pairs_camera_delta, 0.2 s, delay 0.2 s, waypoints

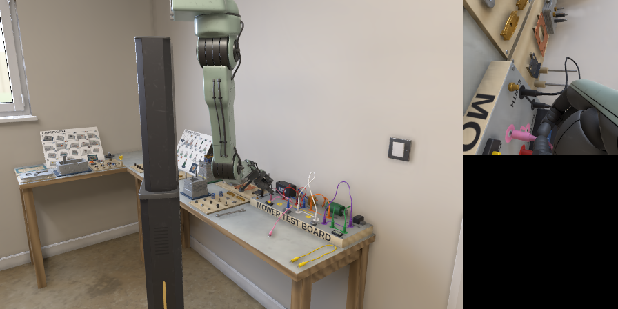R 213 195 1730, 75 62 23, -11 -23 97, 0, tips 23 48 129, 25 64 131, 8 54 76, -14 52 67. Base. Camera 671, 0 -97 -23

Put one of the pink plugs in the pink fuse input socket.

position x=+0 y=+17 z=+0 thumb thumb_x=+3 thumb_y=+21 thumb_z=-13 index index_x=+5 index_y=-20 index_z=-13 middle middle_x=+0 middle_y=+1 middle_z=-1 ring ring_x=+0 ring_y=+1 ring_z=+0 | base forward=+0 left=+0 turn_left=+0.0
